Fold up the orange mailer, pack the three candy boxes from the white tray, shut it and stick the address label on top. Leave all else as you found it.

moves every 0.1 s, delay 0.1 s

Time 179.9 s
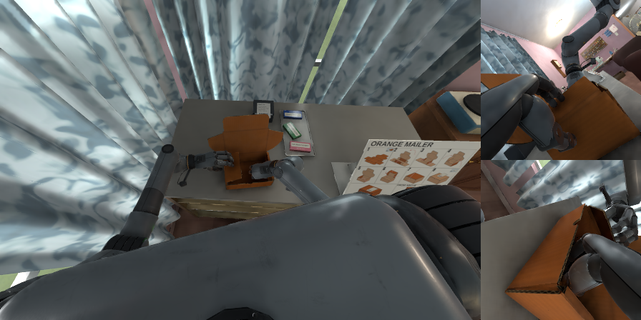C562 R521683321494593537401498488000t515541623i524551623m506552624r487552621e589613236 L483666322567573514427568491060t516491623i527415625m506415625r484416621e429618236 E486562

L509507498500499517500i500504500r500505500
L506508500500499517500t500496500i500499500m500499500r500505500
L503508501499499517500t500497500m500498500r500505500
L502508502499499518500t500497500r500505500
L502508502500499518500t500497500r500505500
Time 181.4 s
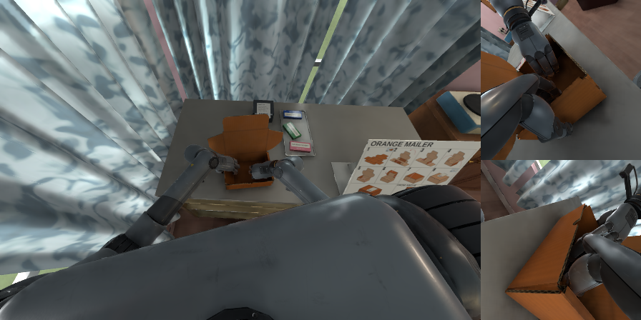C562 R521683321494593537401498488000t515541622i524551623m506552624r487552621e588613236 L483678321491598515401492488040t517473624i527416625m506417624r485424621e427617236 E486562

L498507501501500506500
R504513500 L498506501500500504500t500496500
hold
Lt500496500
Lt499496500
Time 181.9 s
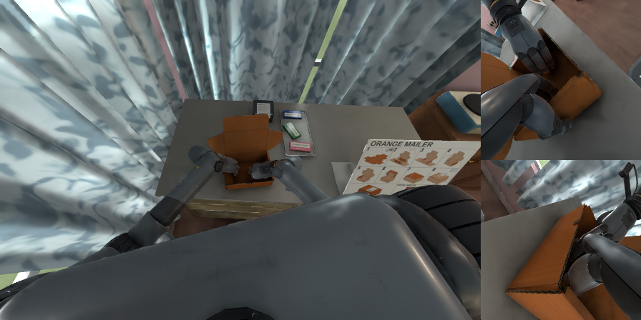C562 R520683321494592538401498488000t515541622i524551623m506552624r487552621e588613236 L483680321485598516402487488036t517468624i527416625m506417624r485423621e428618236 E486562

hold
Lt500496500
Lt501496498i500502500m500501500r500499500
L497503502499500501500t502482492i499512499m500506499
L496503501499500502500t504469484i498520497m500511498r500502500
L495502501499500503500t505465481i498525496m500513497r500506499
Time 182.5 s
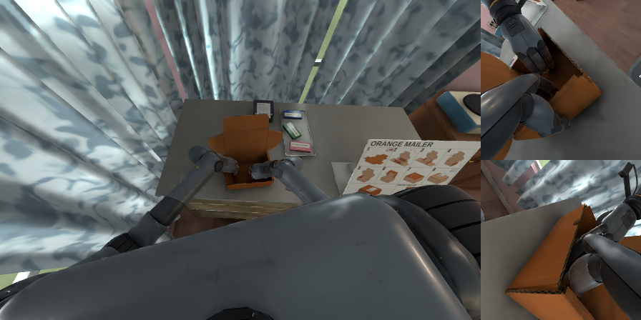C562 R520683321494592538401498488000t515541622i524550623m506552624r487552621e588613236 L482680321484597516402486488027t517461622i527417625m506418624r485422621e428617236 E486562

R505512500499500498500 L496500501t505471484r501507499
L499499501500500501500t505475487i498520496m500510498r501509498
Rt500502499 Lt505479489i499518496m500508499r501508499
Li499518496
L503497502500500500500t506478489i499519495m500509498r501508499
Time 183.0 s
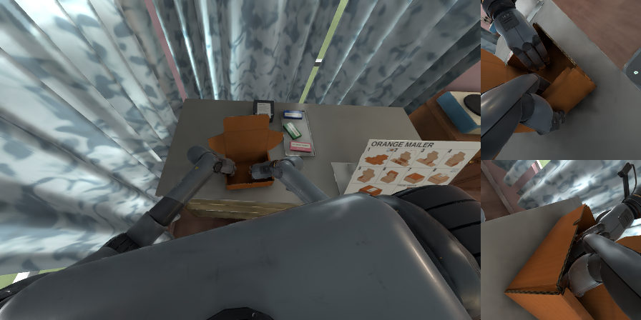C562 R521683321495593537401499488000t515540622i524550623m506552624r487552621e589613235 L480681321481597515402483488008t516450618i526426624m506426623r485428620e427617236 E486562

hold
Lt506477488i499519495
Lt506475486m500509497r500508498
Li499519494
Lm500509497r500509498
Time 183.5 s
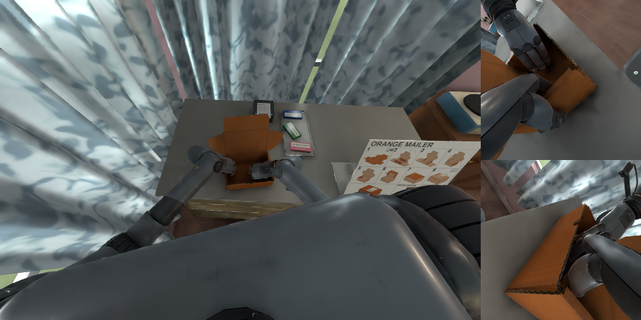C562 R521683321495593537401499488000t515540622i524550623m506551624r487552621e589613236 L480680321481597515402483488006t517451620i526428624m506428624r485430621e427617236 E486562

hold
Lt506475487i499518495r500507498
L501499502502500499500t504481491i499514496m500506498r500504499
L500498502505500498500t503488495i500509498m500504499
L498498503509500496500t503493498i500506499m500502500
